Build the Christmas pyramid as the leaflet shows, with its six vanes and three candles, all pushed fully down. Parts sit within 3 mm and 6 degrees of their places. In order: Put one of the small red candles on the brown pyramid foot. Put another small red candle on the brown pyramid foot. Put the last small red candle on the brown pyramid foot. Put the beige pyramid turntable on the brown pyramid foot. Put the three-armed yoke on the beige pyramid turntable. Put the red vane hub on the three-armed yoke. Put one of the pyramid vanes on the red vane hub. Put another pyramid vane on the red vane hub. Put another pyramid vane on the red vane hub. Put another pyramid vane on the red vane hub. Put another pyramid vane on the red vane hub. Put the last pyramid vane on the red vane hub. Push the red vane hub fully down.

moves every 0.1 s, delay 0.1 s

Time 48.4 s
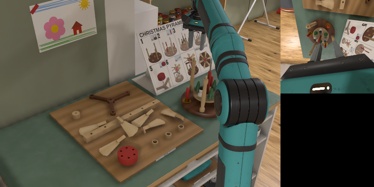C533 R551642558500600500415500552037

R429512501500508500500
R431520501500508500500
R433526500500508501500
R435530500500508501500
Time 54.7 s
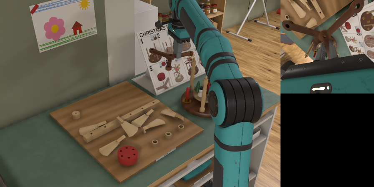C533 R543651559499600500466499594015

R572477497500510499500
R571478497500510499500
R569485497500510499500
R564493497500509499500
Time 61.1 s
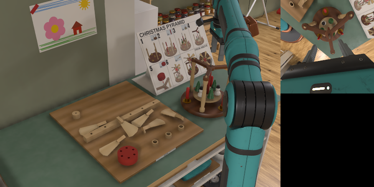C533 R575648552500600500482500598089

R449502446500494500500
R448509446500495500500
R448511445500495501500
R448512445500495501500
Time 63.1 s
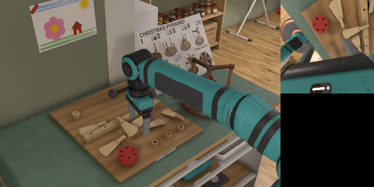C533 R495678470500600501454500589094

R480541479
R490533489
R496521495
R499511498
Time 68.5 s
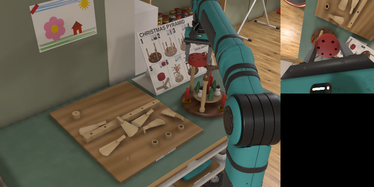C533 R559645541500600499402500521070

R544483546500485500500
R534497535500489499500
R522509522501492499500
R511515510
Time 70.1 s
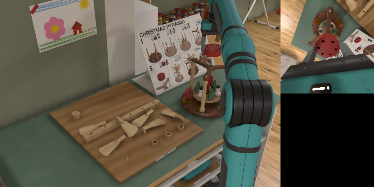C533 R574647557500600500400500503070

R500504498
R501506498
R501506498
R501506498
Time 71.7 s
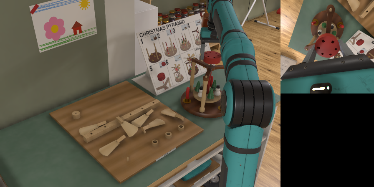C533 R573655557500600499400500503070

R501499499500500500520
hold
R501498498
hold
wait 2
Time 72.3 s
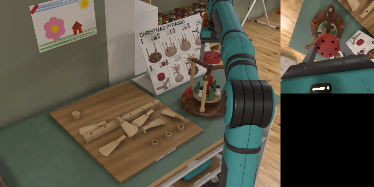C533 R574655557500600499400500503089

hold
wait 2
R500489499
R499479498
R492466495501499500500
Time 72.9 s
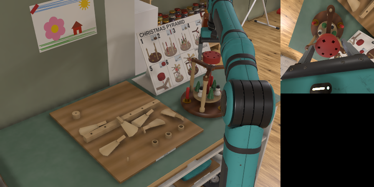C533 R574654557500600499400500503090

R482459490501496500460
R465466481501492501460
R449478474501488501460
R439492469501486501460
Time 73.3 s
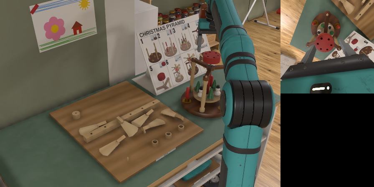C533 R567643554499600500400499498058

R435500467502485501476
R434505466502485502500
R434507465502485502500
R433508466502485502500
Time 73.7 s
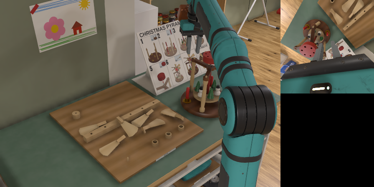C533 R546643544499600501402499482026

R433509466502485501500
R434513466502485501500
R435517466502486502500
R437524467502486502500
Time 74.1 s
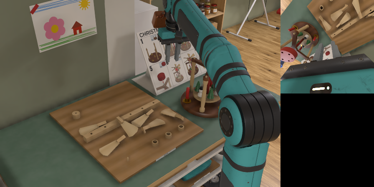C533 R525647533498600503406499465026

R439530469501486502500
R442537471501487501500
R445542472501488501500
R448547473502489501500
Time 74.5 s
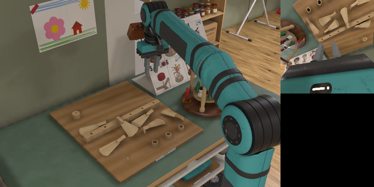C533 R505656524496600504413499452026

R450549474502489501500
R452552475502489501500
R455554477501490501500
R462555480501491501500
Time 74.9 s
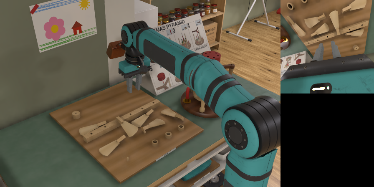C533 R489672516496600506419500441026

R470553484501493501500
R481545490
R490535495
R496522498
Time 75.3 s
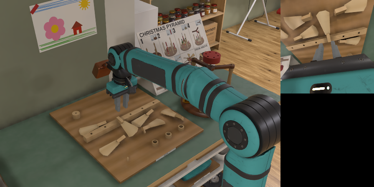C533 R480689511495600506424500435026

hold
hold
hold
hold
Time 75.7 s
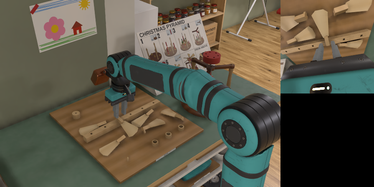C533 R479693511494600506424500435026

R500507499
R500514500501499501500
R499521500
R499521501
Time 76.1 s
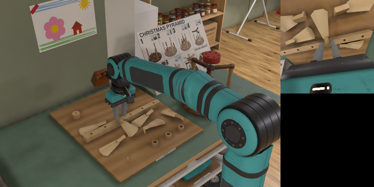C533 R479697512494600507424500435026

R500516500
hold
hold
R501499499500500500474
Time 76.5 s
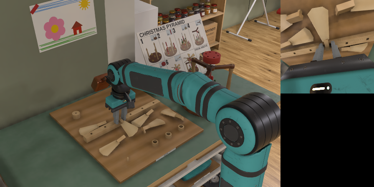C533 R479701512493600507424499434026

R500499499
hold
R500499499
R500498499
R500492499
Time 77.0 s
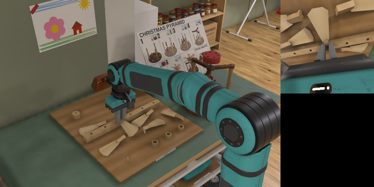C533 R479701512494600507424500435012

R501484499
R501478498
R501477498
R501482498
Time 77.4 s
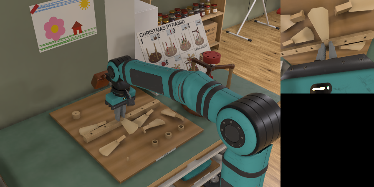C533 R479696512493600507424499435012

hold
hold
hold
hold
R508494502500499500500
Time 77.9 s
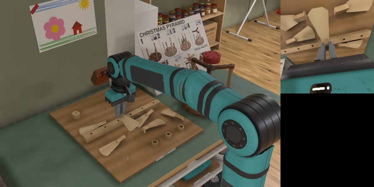C533 R479694512493600507424499435012

R517487506500498499500
R531477512500496499500
R542469516500495499500
R551463520500493499500
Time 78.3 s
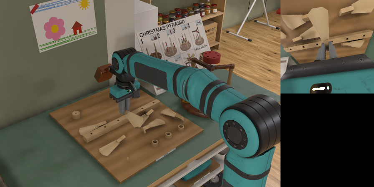C533 R487688515494600506427500432012

R556460521499492498500
R559459523499492498500
R560459523499492498500
R561459523500492498500
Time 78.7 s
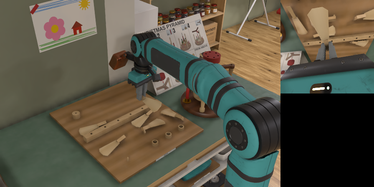C533 R505676522494600505433500426012

R561460523500492498500
R562461523500491498500
R562462524499491498500
R563463524499491498500
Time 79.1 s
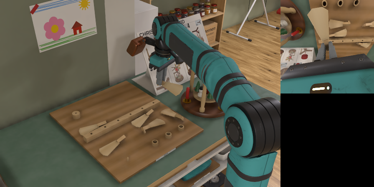C533 R524664530495600504441500420012

R563464524499492498500
R563464524499492498500
R563464524499492498500
R563464524499491498500
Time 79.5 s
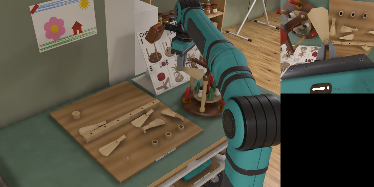C533 R544652539496600502448500414012

R564464525499491498500
R564465525499491498500
R564466524499491498500
R563472524499491498500
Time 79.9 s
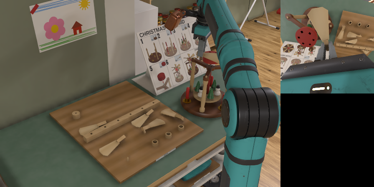C533 R564641547498600501457500410012

R560480523499492498500
R546495517500494498500
R530508511
R515515504500498499500
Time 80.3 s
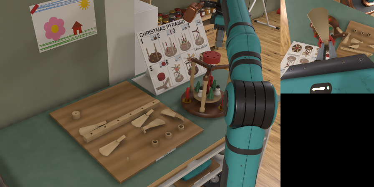C533 R580638553499600500464500407012

R506516501
R502513500
R501509499
hold
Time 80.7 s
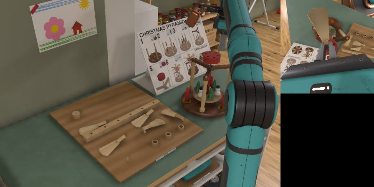C533 R582643554499600500465500406012

hold
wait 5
R500500499
R500502499
R499504499
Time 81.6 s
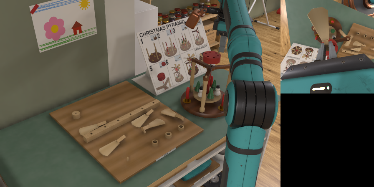C533 R582644554499600500465500406012

R500505498
R500506498
R500506498
R500506499
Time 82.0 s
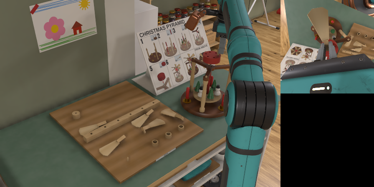C533 R582646554499600500465500406012

R500506499
R500506499
R501506498
R501504498
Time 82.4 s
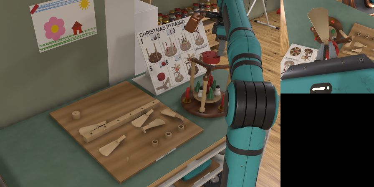C533 R581649554499600500465500406012

R501502498
hold
hold
R500499499500500500511
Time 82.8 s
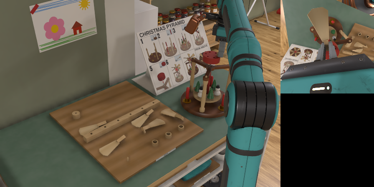C533 R582649554499600500465500406012

hold
R500498499
hold
hold
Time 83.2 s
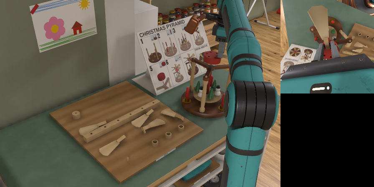C533 R581649554499600500465500406023

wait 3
R500490498
R499481497501499500500
R491472494502495500500
R480469490503490501503
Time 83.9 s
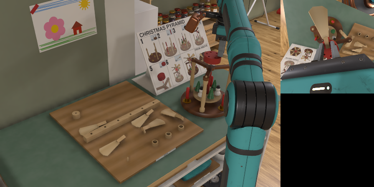C533 R581646554499600500465500406023

R468476486505485501500
R460487482506481502500
R456497480507478502500
R454504480508477502500
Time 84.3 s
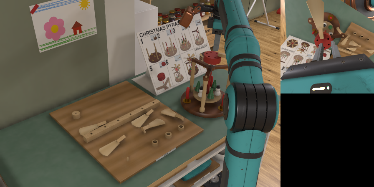C533 R571640550498600505481505402026

R453507480508476502500
R453509480508477501500
R453511479509477501500
R453512479509477500500
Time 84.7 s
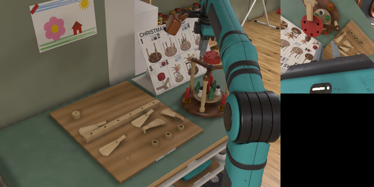C533 R556642544494599513507513401026

R453516479509477500500
R453521479509477499500
R453528480509477499500
R453535479509477499500
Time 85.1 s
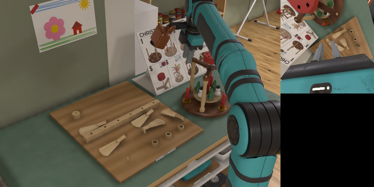C533 R541648538491597521532523408026

R455542480509478499500
R457549481509480498500
R460553482509481498500
R462557483508482498500
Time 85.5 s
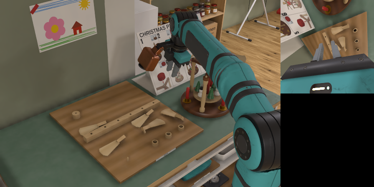C533 R527662532488595528553530421026

R465558484508483498500
R468559485507485498500
R473558487506487498500
R479554490504490498500
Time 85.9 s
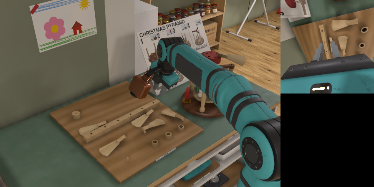C533 R515681527485593533568535435026

R487544495
R492532499501497500500
R497519501
hold
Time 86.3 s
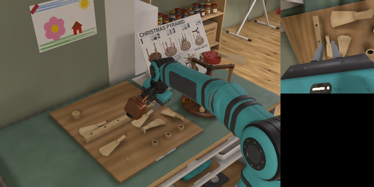C533 R511695526484592535572535441026

hold
hold
hold
R499506502501500500500
R498513505
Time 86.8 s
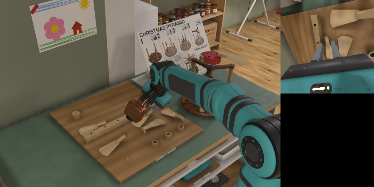C533 R510697526483592535572536441026

R497519508
R497520508
R498514505
R499508502
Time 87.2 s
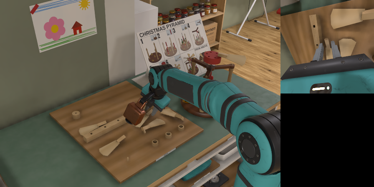C533 R509703529483592536572536441026

hold
R500499499500500500474
hold
hold
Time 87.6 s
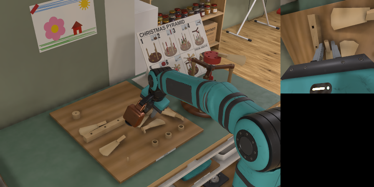C533 R509704530483592536572536441014

hold
hold
R501492498
R502485496
R502479495
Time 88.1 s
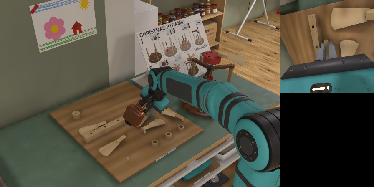C533 R509703529483592535572536441012

R502478495
R501483496
hold
R501495498
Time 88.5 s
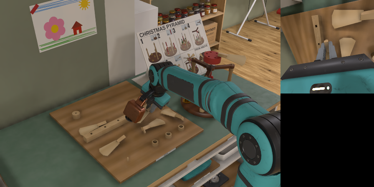C533 R510697528483592535572536441012

hold
hold
hold
R506492501499500500500
R514484504498501500500
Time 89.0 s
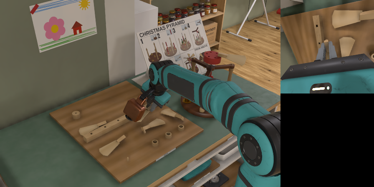C533 R510697528483592535573536441012

R525471509496502500500
R534461513494503499500
R541453516492503498500
R545449517491503498500
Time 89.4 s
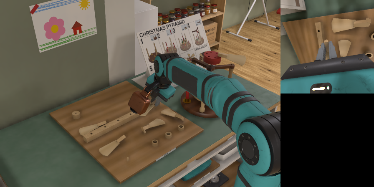C533 R518688531484594531571533438012

R548447517491503498500
R549446518491504497500
R549445518492504497500
R549445518491504497500
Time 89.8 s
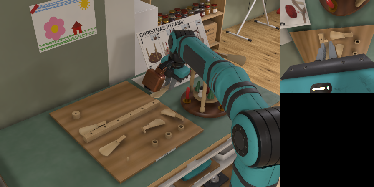C533 R532671537487597522570525433012

R549445517491504497500
R549445517491504497500
R549445518491504497500
R549446518491504497500
